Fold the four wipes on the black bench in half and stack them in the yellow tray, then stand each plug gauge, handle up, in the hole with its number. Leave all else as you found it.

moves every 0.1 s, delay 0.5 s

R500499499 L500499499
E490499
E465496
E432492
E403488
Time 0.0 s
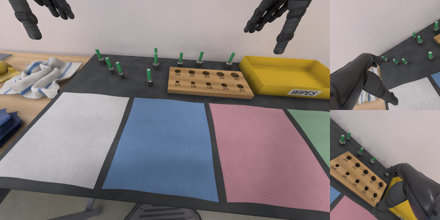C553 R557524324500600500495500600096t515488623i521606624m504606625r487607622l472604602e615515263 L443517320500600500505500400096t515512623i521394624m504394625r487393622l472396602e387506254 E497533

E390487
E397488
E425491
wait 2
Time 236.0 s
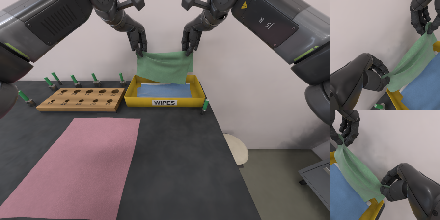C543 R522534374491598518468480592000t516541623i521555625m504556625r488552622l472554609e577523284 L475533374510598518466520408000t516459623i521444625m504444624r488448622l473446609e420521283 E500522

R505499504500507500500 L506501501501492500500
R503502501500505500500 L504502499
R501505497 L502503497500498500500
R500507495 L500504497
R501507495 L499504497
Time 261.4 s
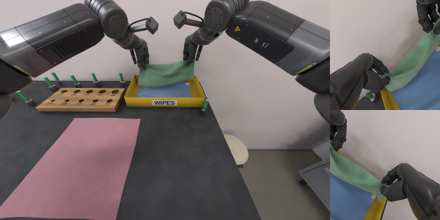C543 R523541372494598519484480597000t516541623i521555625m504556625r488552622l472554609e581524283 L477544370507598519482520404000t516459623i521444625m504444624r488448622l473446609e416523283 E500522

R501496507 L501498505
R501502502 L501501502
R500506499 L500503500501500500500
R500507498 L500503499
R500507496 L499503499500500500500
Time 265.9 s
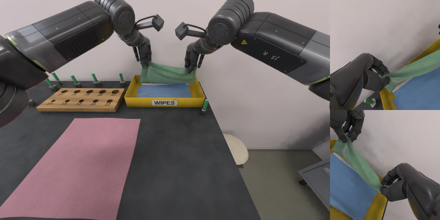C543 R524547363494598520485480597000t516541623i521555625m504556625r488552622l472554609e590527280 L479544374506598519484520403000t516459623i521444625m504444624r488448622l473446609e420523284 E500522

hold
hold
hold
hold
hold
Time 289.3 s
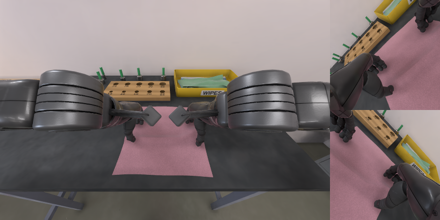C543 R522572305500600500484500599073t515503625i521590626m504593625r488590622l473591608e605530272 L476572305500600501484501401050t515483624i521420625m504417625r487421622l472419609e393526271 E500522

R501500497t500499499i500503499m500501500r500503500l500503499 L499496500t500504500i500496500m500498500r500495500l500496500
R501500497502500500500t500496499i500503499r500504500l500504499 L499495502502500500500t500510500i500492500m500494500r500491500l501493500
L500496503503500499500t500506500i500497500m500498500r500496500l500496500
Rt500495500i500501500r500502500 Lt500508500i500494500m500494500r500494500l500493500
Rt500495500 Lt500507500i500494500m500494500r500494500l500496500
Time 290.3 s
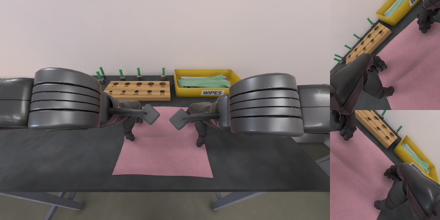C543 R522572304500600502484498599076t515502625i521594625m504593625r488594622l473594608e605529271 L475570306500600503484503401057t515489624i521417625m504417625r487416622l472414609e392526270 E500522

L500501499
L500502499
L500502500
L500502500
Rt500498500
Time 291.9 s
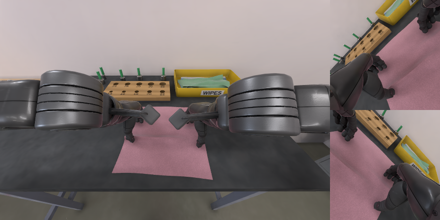C543 R522572305500600502484498599075t515500624i521590625m504590625r488589622l472590609e605529272 L476571307500600502484502401061t515492624i521417625m504415625r487419622l473417609e392527271 E500522

R499500504t501507501i500499500m500499500r500495500l500496500 Li500504500m500505500r500503500l500503500
R500500504t501502500i500499500m499500500r500499500l500499500 L501500503501500500500t500494500m500505500r500503500
R500500504502500500500t501501500i500495500m499495500r500495500l500496500 L500500502t501494500i500504500m500505500r500504500l500504500
R500500504i500495500m500495500l500496500 L500500503t501494500
R499500504i500495500m500495500r500495500l500496500 L500500502t501490500i500504500m500504500r500504500l500503500
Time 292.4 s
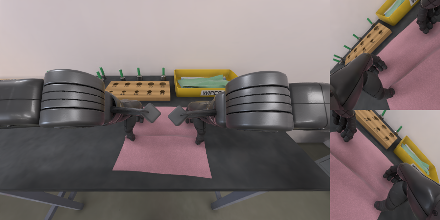C543 R522572306500600502484498599068t514502624i521584625m505584625r488584621l472585609e605530272 L476571308500600503484503401056t515491624i521421625m504419625r487421622l473419609e393527271 E500522

R499500503i500495500m500495500r500496500l500496500 L501501503t500496500i500501500m500501500r500505500l500505500
R499500503i500495500m500495500r500495500l500496500 L501501502t501491500i500503500m500501500r500505500l500505500
R500500504i500494500m500495500r500496500l500496500 L500501503501500500500t501486498i500506499m500503499r500504500l500505500
R500500504i500494500m500495500r500495500l500495500 L500501503t501486499i500505500
R500500504502500500500i500498500m500498500r500496500l500495500 L500501503t501483498i500506499m500505500r500503500l500503500
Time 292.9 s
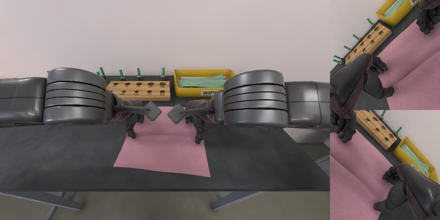C543 R522572308500600503484497599066t515498624i521578626m504578625r488578622l472579609e604530273 L476571309500600503484503401047t515488624i521427625m504426625r487426622l473424609e393527272 E500522

R499500503t500509501i500498500r500495500l500495500 L501500502t501491499r500504500l500503500
R499500504t500516501i500496499m500499499r500496500l500496500 L501500502502500499500t501488498i500506499m500505500r500505500l500504500
Rt501522501i500493498m500497499 L501500502t501490498i500506499m500506499r500505500l500505500
Rt501501500i500497500m500497500l500499500 L500500501501500500500i500505499r500504500l500504500
R500501501502500501500i500500501m500497501 Lt500494499i500504500m500504500r500504500l500504500
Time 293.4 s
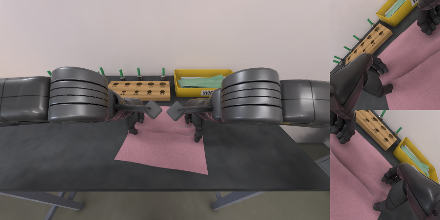C543 R521572310500600503484497599058t515497624i521570626m504571625r488570622l472572609e604530273 L476571311500600504484503401030t515477624i521434625m504431624r487432622l473431609e393527272 E500522

Rt501505500m500501501r500498500l500498500 Lt499509503i500493502m500497501r500501500l500501500
Rt501503500m500500501r499500500l501500500 L500498499r500494500l500494500
Rt501509500m500498500r500501500 Lt498511503m500496501
Rt501513500l500501500 Lt499509502
Rt501506501i500499500m500499500 Lt499508501
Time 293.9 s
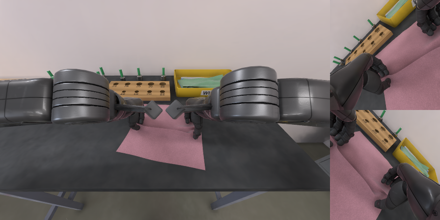C543 R521571311500600504484496599050t514502624i521565625m504568625r488566622l472568609e604530273 L476572311500600505484505401009t516464622i521442623m504438624r487440622l472438609e394528272 E500522

Rt501511500i500495499m500498499r500494500l500494500 Lt499508501
Rt501517500i500492498m500496499r500493500l500493500
Rt501506500i500499500m500499500r500499500l500499500
Rt501513500i500498500m500497500r500497500l500497500
Rt501510500i500501501m500499500r500501500l500501500
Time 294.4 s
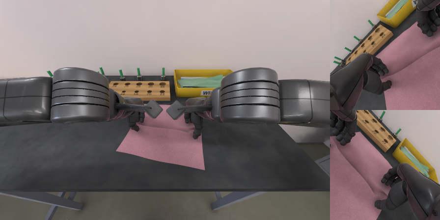C543 R521572310499600504484496599047t514504624i521566625m504566625r488566622l473568609e604530273 L476571312500600505484505401021t515471624i521434625m504434625r487434622l472432609e393528272 E500522

Rt501517499i500496499m500498499r500496500l500497500 Lt499504501
Rt501509500i500501500m500499500r500503500l500504500
Rt501515499i500497499m500498500r500497500l500498500
Rt501508500i500502501m500501501r500504500l500504500 Lt500504501
Rt501515499i500498500m500500499r500498500l500497500
Rt502520498i500495499m500498499r500496500l500496500 Lt500503501
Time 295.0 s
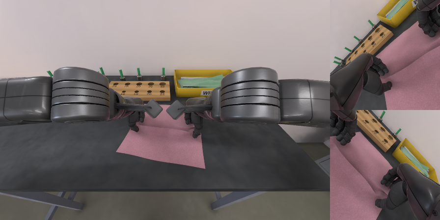C543 R521572310499600504484496599039t514507624i521560625m504562625r488561622l472562609e604530273 L476571312500600505484505401024t515473624i521434625m504434625r487434622l472432609e394528272 E500522

Rt502522497i499493498m500496499
R501499501t501514498i500499499m501500500r500501500l500501500 L500498499e501496499
R501496499t500502500i500508501m500506501r500508500l500507500 L500494498t500506500i500497500m500497500r500497500l500497500
R501495493498501500500t499489502i500519502m500515501r500517500l499515500 L500493496498500500500t500512500i500492500m500492500r500492500l500492500
R502496487496500499500t499483502i500522502m500515501r500520500l500515500 L501494493497500500500t500511499i500488500m500488500r500490500l500489500
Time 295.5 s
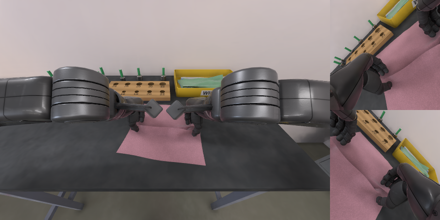C543 R521571311499600504484496599030t514515624i521559625m504561624r488561622l472562610e604530273 L476571312500600505484505401024t515473625i521434625m504434625r487434622l472432609e394527272 E500522

R501498489497500499500i500516501m500514501l500513500 L501497494497500500500t500506499r500491500l500491500
Rm500508500l501509499
hold
hold
hold
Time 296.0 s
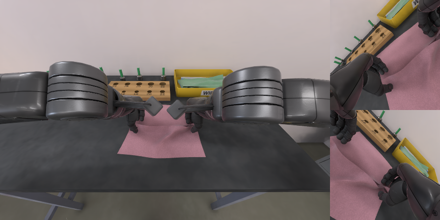C543 R521571309499600503485497599029t515524624i521568625m504569625r487570622l471570610e604530272 L476570311500600503484503401038t515482625i521429625m504429625r487428622l472426609e394526271 E500522

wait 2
L500500499
R500501499 L500503500
R500502499 L500505500
R500503499 L500506499
L500504499
hold
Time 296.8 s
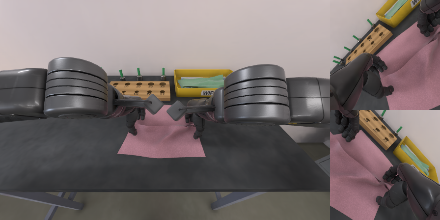C543 R521571307500600501484499599051t515514624i521579626m504580625r487580622l472582609e604529272 L477569310500600501484501401048t515485624i521422625m504422625r487421622l472419609e394525271 E500522

Lt500502500i500498500m500498500r500497500l500497500
L499500498t500503500
Rt501499500 L499500497i500498500m500498500
L499500496t500506500i500497500m500496500r500497500l500497500
L499500495i500498500m500497500r500498500l500499500
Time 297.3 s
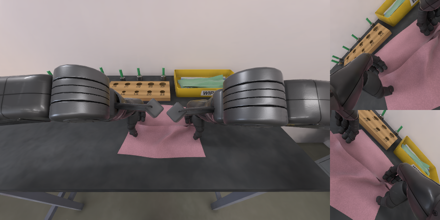C543 R521572307500600501484499599050t515514624i521579626m504580625r487580622l472582609e604530273 L477572310500600501484501401048t515485624i521422625m504422625r487421622l472419609e394527272 E500522

L499500495t500510500i500495500m500494500r500496500l500496500
R500500499 L499500495t500508500i500498500m500497500r500499500l500499500
L500500495t500511500i500495500m500493500r500495500l501498500
L500500495t500508500i500498500m500496500r500498500l501498500
L499500496t501511500i500495500m500492500r500494500l501497499
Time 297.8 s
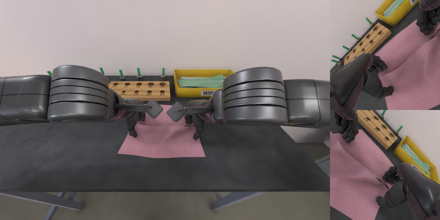C543 R521572307500600501484499599051t515514624i521579626m504580625r487580622l472582609e604530273 L476572309500600501484501401053t515486624i521418625m504418625r487417622l472415609e394527272 E500522

L499500496r500496500l500496499
L499500496t501509499i500494500m500492500r500494499l500495498
L500500496t500507499i500495500m500492500r500495499l499493497
L500500496t500506499i500495500m500492500r500495500l499494498
L499500496t500504499i500496500m500491500r500496500l499494498
